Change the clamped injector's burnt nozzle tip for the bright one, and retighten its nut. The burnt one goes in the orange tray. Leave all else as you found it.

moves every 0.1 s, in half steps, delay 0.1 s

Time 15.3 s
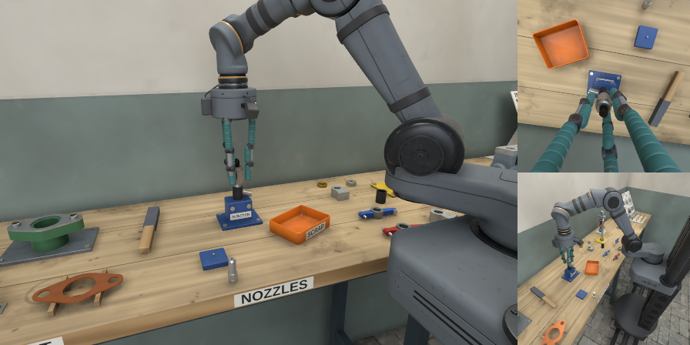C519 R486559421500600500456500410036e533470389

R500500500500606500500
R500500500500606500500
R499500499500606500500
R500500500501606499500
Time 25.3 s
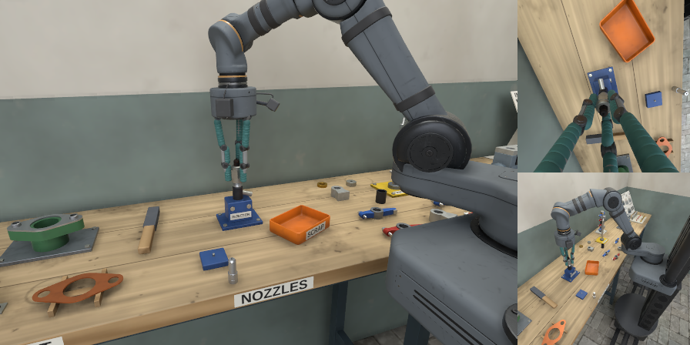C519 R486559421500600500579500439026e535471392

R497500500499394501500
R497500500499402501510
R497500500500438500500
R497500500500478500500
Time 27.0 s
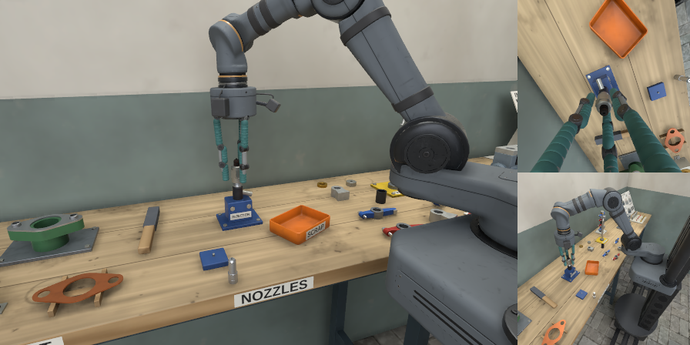C519 R486558421500600500553500415036e534471391

R501500501501606499500
R500500500500606500500
R500500500500606500500
R500500500500606500500
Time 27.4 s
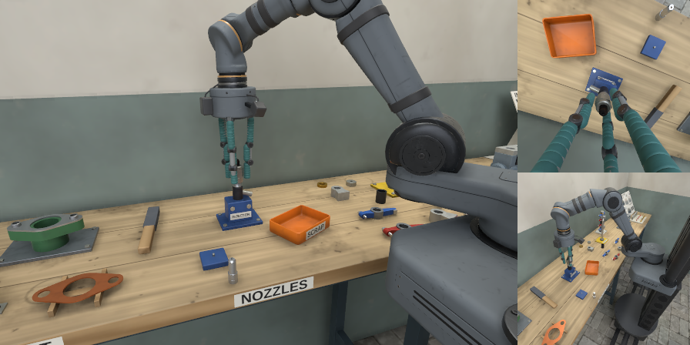C519 R486558421500600500475500403036e533470389

R500500500500606500500
R500500500501606499500
R500498500501606499500
R499500501500606500500
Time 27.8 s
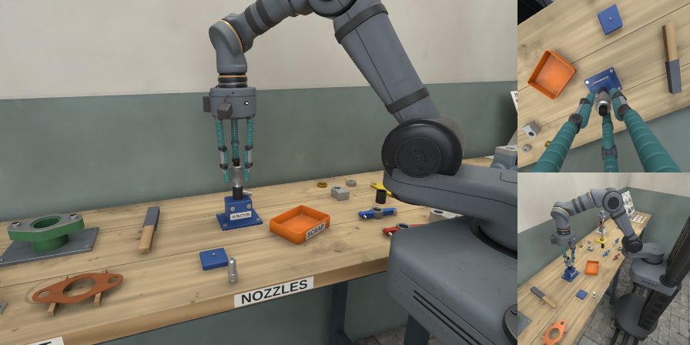C519 R486558421500600500413500451036e532470388

R499500501500606500500
R500500500501606499500
R499500499501606499500
R499500499501606499500
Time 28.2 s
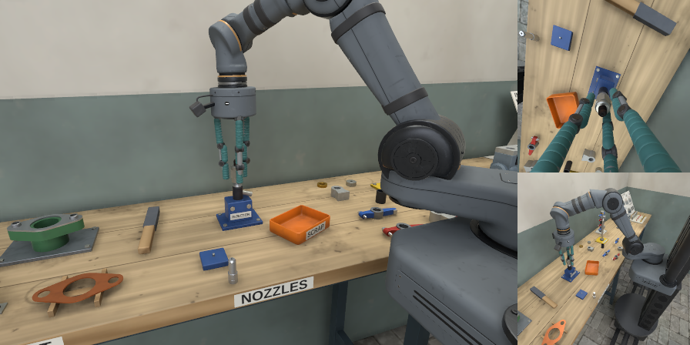C519 R486558421500600500404500529036e530470386

R500500500500606500500
R501500501500606500500
R500500500501606499500
R499500499501606499500
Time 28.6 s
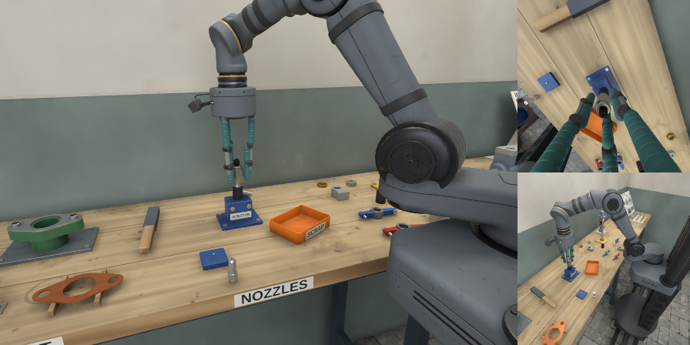C519 R486558421500600499454501589036e529471384

R499500499501606499500
R500500500501598499483
R501500501500558500500
R500500500500508500500
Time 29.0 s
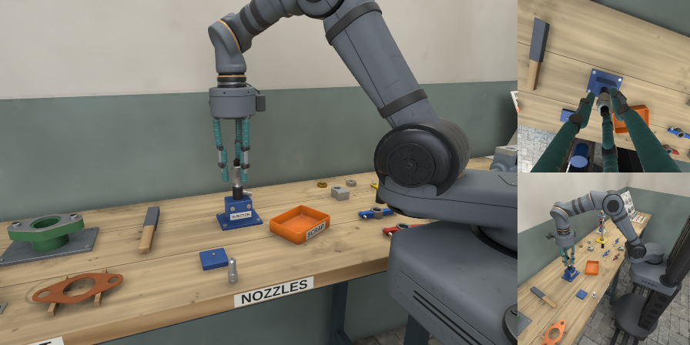C519 R486558421500600500530500595035e528471382

R500500500500452500500
R497500500501412501500
R497500500501396501500
R497500500499392501500
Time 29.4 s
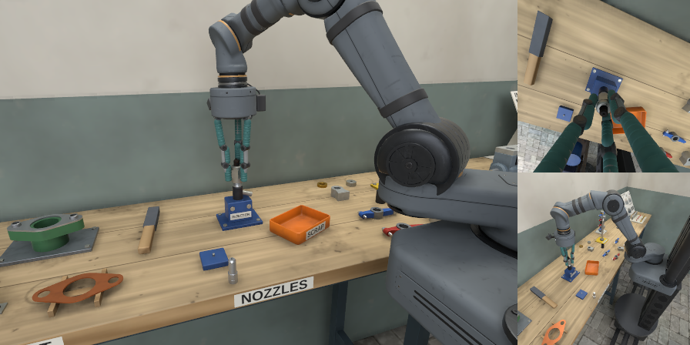C519 R486558421500600500505500600026e528471383

R497500500499392501490
R497500500499392501500
R497500500499394501500
R497498500499394501500
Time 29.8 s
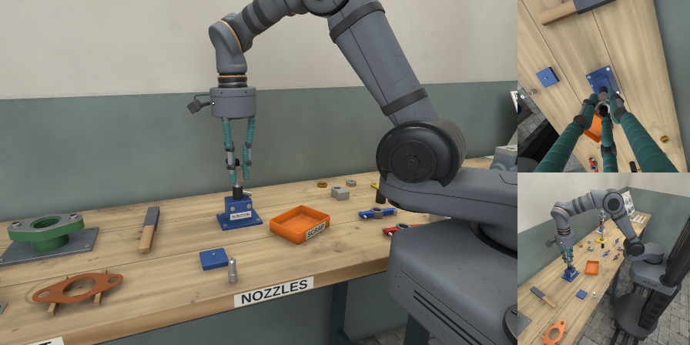C519 R486558421501600500431500573026e530470385

R497498500499394501500
R497498500499392501500
R497498500499392501500e503500506
R499498501499392501500
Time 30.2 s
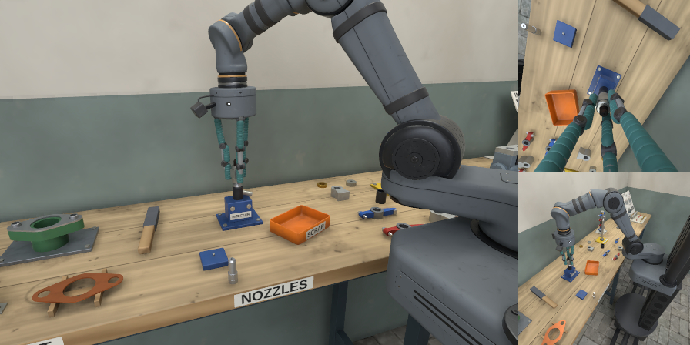C519 R486558421500600500400500502026e531470386

R497500500499394501500
R499500501499394501500
R497498500499394499500
R497500500499394499500
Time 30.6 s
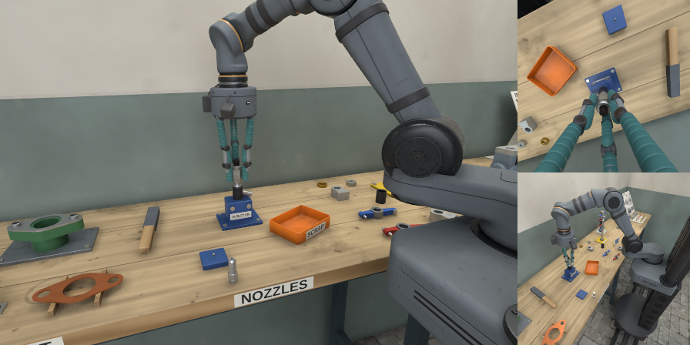C519 R486558421500600500429500429026e533470388

R499500501499394501500
R499500501499392501500
R499500501500394500500
R497500500500394500500
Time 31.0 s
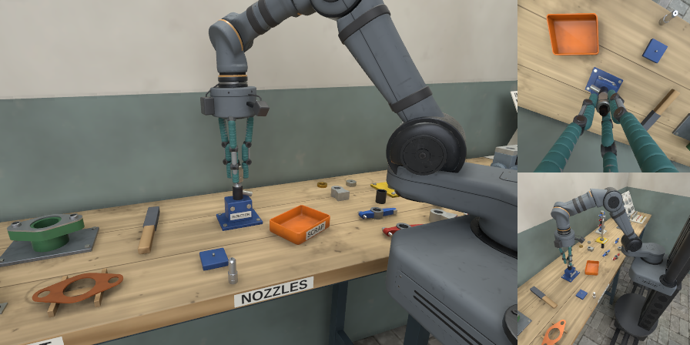C519 R486558421500600500502500400026e534470390

R497500500499394501500
R499500501500394500500
R499500501500394500500
R499500501499394501500
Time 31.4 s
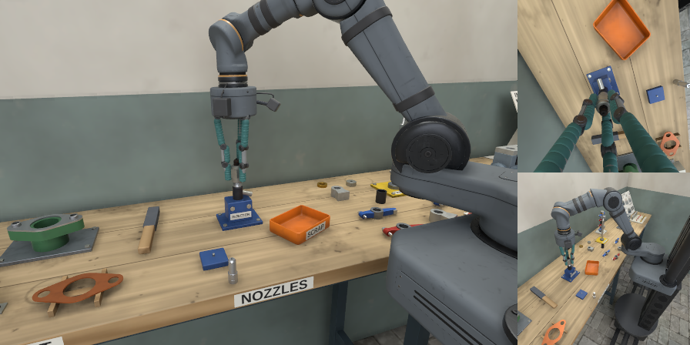C519 R486558421500600500573500432026e535471391

R497500500500394500500
R497500500500402500510
R497500500500440500500
R499500501500478500500
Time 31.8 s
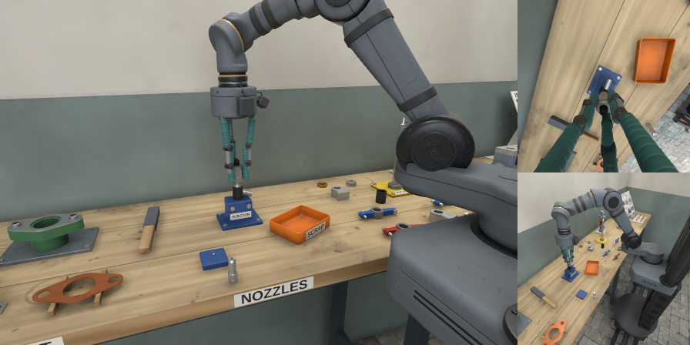C519 R486558421500600500600500503026e536472393

R500500500
hold
hold
R500500500500546500500
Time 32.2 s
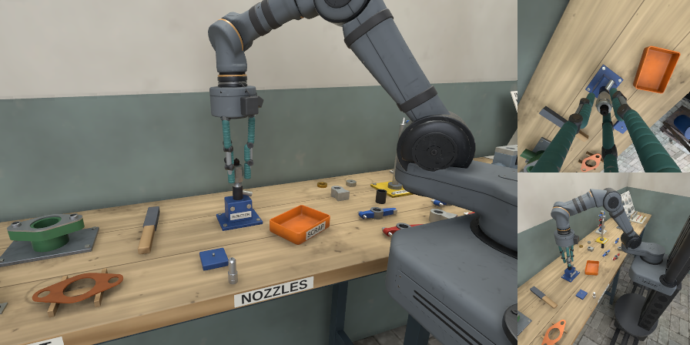C519 R486558421500600500599500513036e536472393

R500500500500590500500
R500500500500606500500
R500500500500606500500
R500500500500606500500
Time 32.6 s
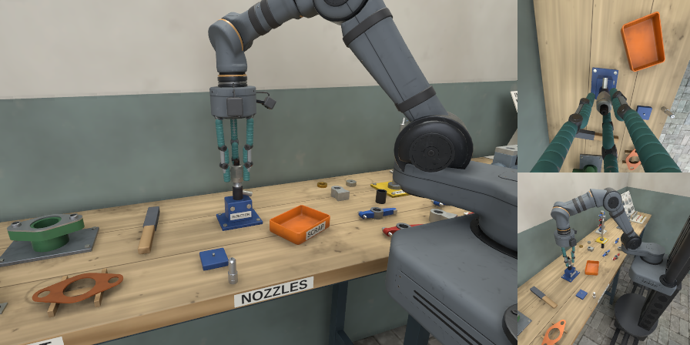C519 R486558421500600500587500451036e536471392

R500500500500606500500
R500500500500606500500
R500500500500608500500
R500500500500606500500
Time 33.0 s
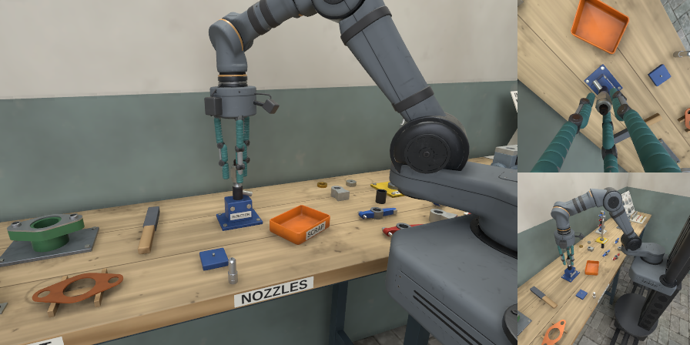C519 R486558421500600500525500403036e535471391

R500500500499606499500e489498488
R500500500499606499500
R500500500501606499500
R501500501501606499500
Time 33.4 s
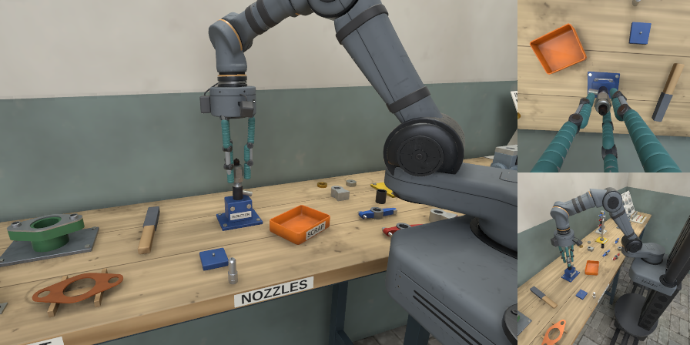C519 R486558421500600499448499415036e533470389

R500500500501606499500
R499500499501606499500
R499500499500606500500
R500500500501606501500
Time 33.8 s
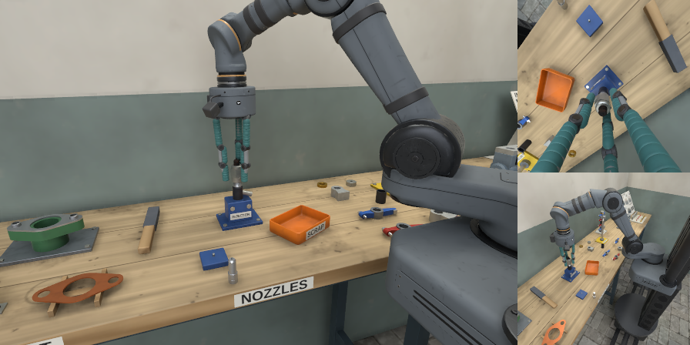C519 R486558421500600500402500479036e531470387

R501500501501606499500
R500498500501604499500
R499500501501606499500
R500500500500606500500
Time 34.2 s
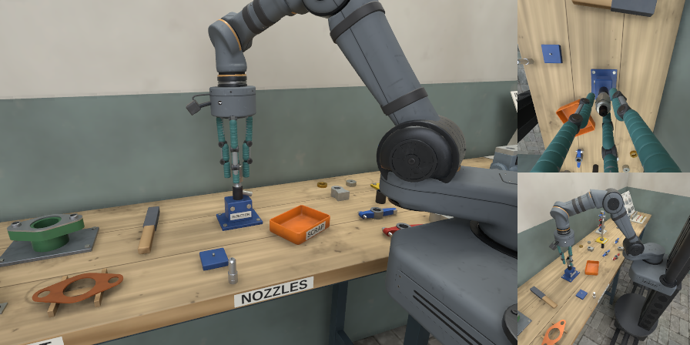C519 R486558421500600500417500556036e530470385

R500500500500606500500
R500500500501606499500
R500500500501606499500
R500500500501604499500
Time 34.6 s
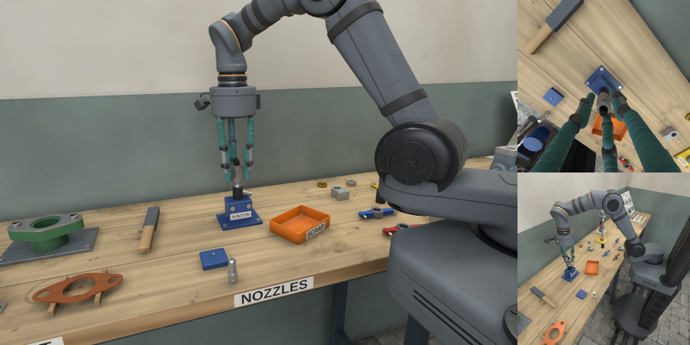C519 R486558421500600500483500599036e529471383

R500500500500598500483
R499500499500558500500
R499500499500506500500
R500500500500454500500
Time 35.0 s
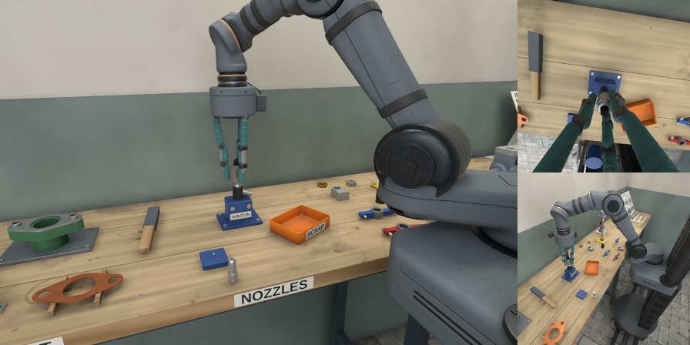C519 R486558421500600500537500593029e528471382

R497498500501416501500
R497498500501398501500
R497498500500394500500
R497496500499394501490
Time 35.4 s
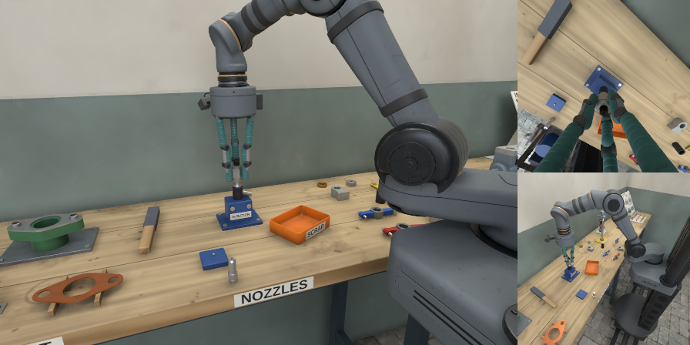C519 R486558421501600500476500597026e529471383

R497496500499396501500
R497496500499394501500
R497496500499394501500
R497496500499396501500
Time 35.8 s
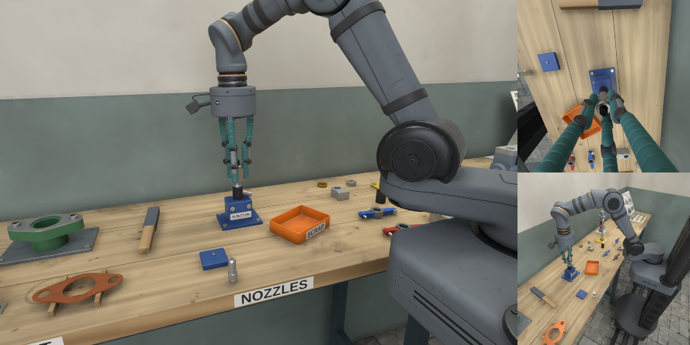C519 R486558421501600500415500552026e530470385

R497496500499394501500
R497496500499394501500
R497496500499396501500
R499496501499396501500
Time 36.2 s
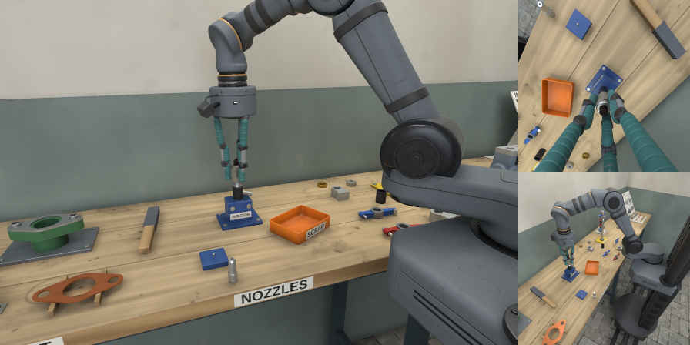C519 R486558421500600500403500477026e532470387

R499496501499394501500
R499496501499394501500
R497496500500396500500
R497496500500396500500
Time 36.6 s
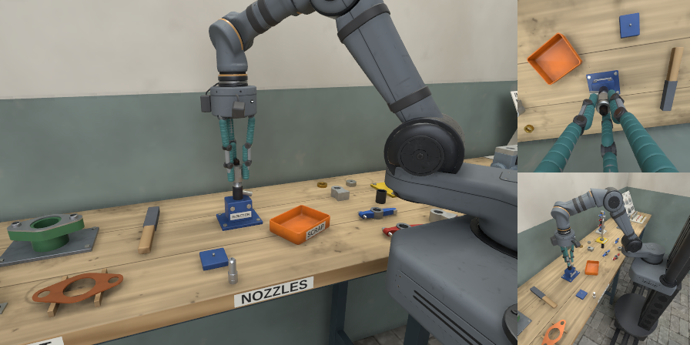C519 R486558421500600500447500415026e533470389

R499496501500394500500
R499496501500394500500
R499496501500394500500
R499496501500396500500
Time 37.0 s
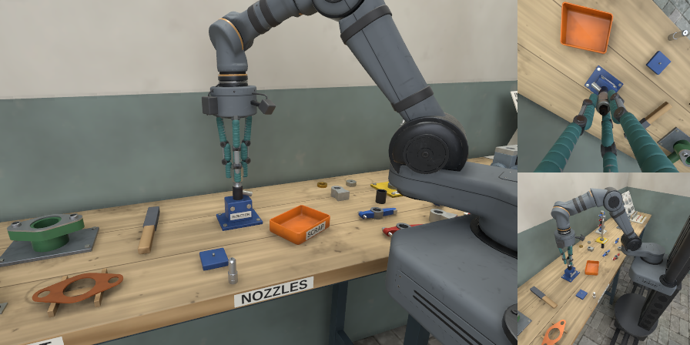C519 R486558421500600500523500403026e535470390

R499496501500396500500
R497496500500394500500
R497496500500394500500
R497496500500396500500
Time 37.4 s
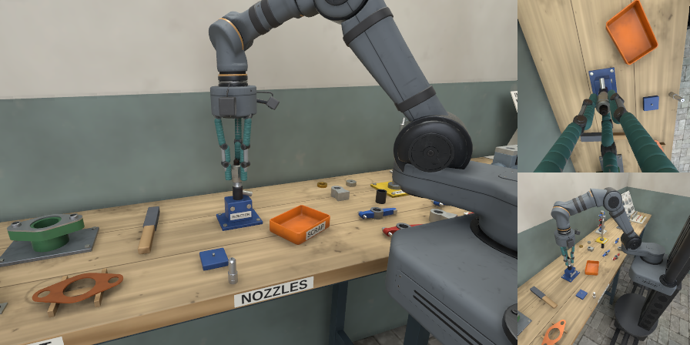C519 R486558421500600500585500447026e536471392

R500496500500396500500
R500498500499396501500
R500500500500402500500
R500500500500440500500
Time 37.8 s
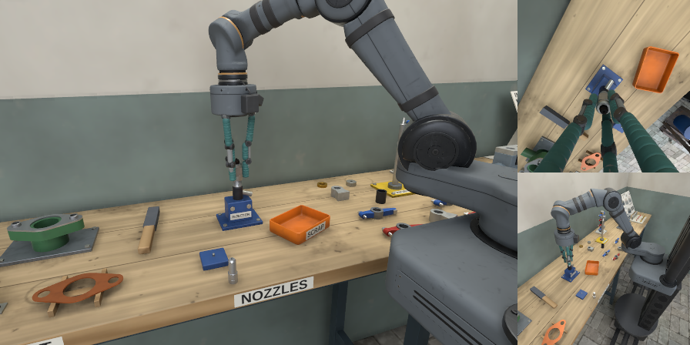C519 R486557421500600500598500522026e537472393

R500500500500480500500
hold
hold
R500466500
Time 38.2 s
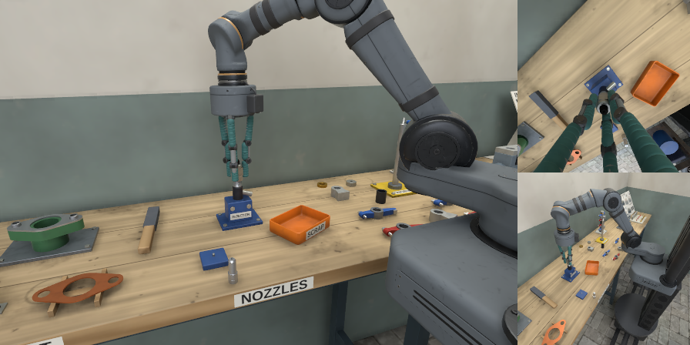C519 R486557421500600500592500539026e537472394

R500436500
R501434499
R500448500499502499500
R499456499499504499500
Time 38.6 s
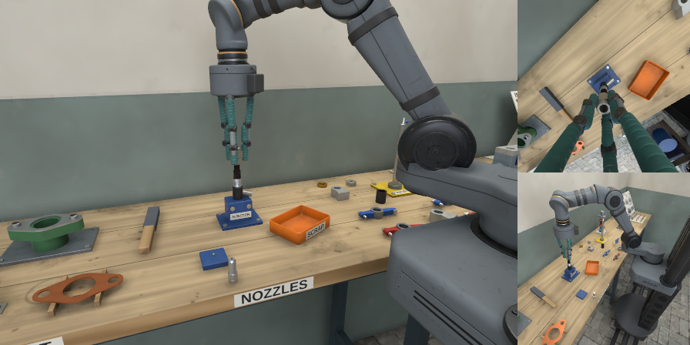C519 R486546421499600500592500539026e538471393

R499458499e498504504
R503456492501504499500e505514514
R509458475500508500500e515506505
R515470455499512501500e523488484
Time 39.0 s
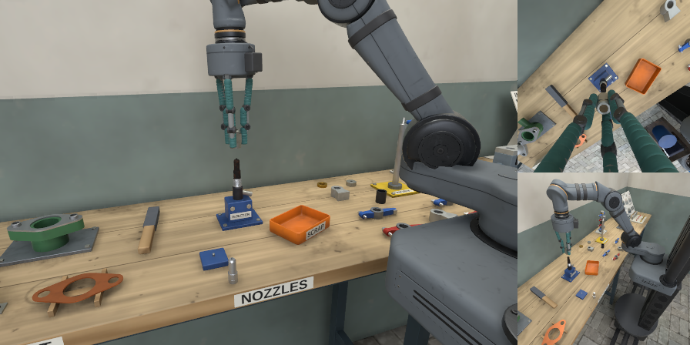C519 R486536419500600501594499535026e538472394

R518510435500514500500e536478471
R521552427500518497500
R521578435499520499500
R518588444499520501500
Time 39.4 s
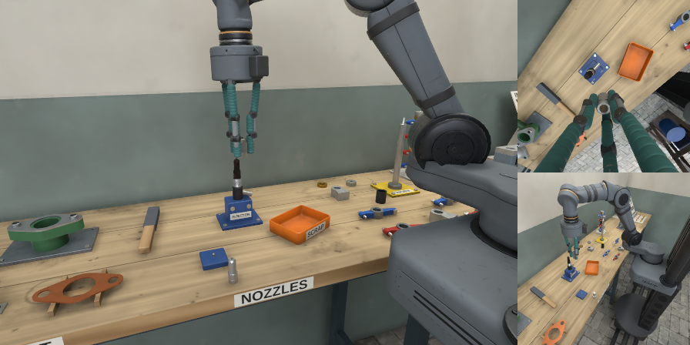C519 R490541406501600501597499524026e545468388

R515596452499520501500
R512598461499520501500
R511602471499518501500
R508600479499514501500
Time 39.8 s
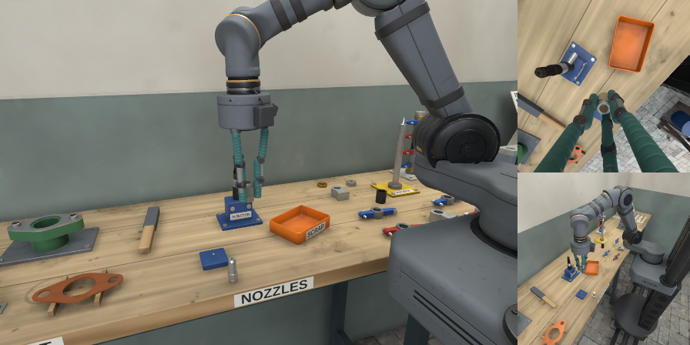C519 R493563396500600500600500509026e547469386

R503592489499508501500
R500580497500504500500
R500556500500502500500
R500530500
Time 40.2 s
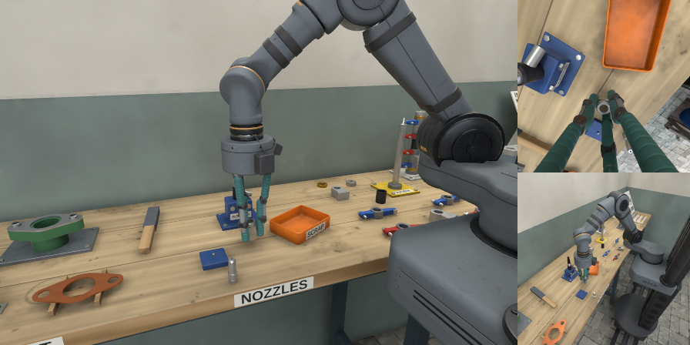C519 R494582394501600500600499504026e542474386

R501510501
hold
hold
R499502501500500500516
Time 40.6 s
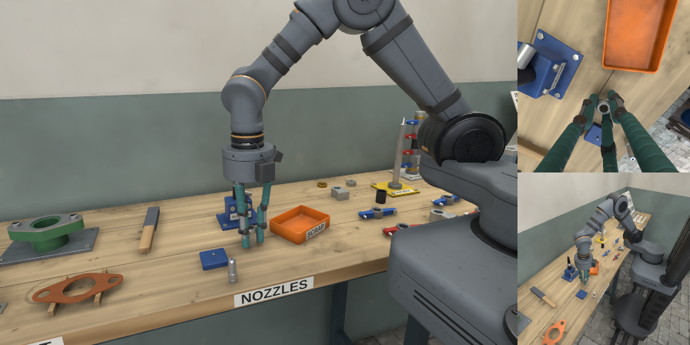C519 R494584394500600500600500504026e540475386

hold
hold
hold
hold
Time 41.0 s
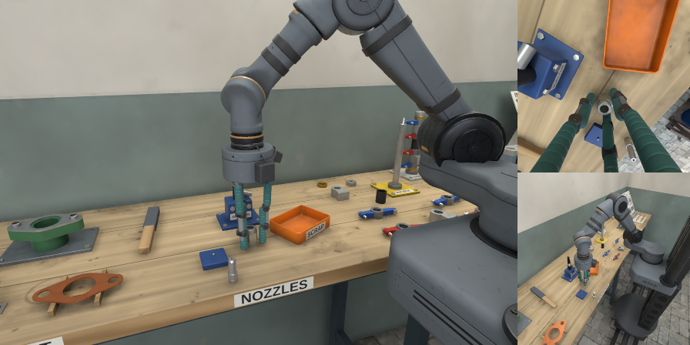C519 R493585394500600500600500504041e540476386

hold
hold
R500480500
R500446500
R500422503501508504500
